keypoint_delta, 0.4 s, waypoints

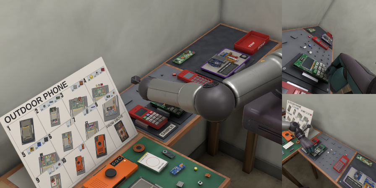R 110 1024 1356, 18 96 19, 66 -26 71, 0, tips 21 44 80, 17 48 125, 6 44 74, -10 40 66, -22 38 60. Base. Camera 1071, -1 58 81, 100 2 0

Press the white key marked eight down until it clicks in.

R500511500500499498500500498t500500500i500500500m500500500r500500500l500500500 B500500500
